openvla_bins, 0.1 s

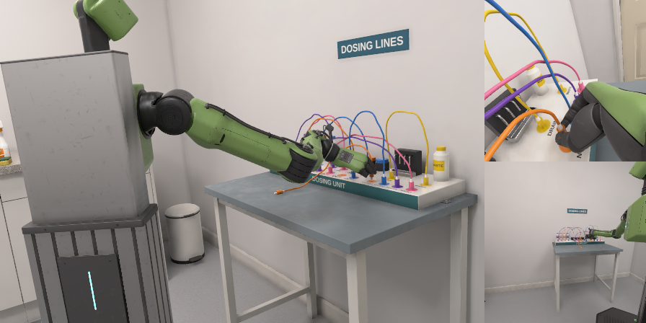R 431 32 1367, 69 47 55, 56 14 -82, 2, tips 16 35 124, 16 59 126, 6 45 62, -10 43 56. Base. Camera 1220, -9 -98 -19

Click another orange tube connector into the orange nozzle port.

128 128 128 128 128 128 0 128 128 128 128 128 128 128 128 128 128 128 128 128 128 128
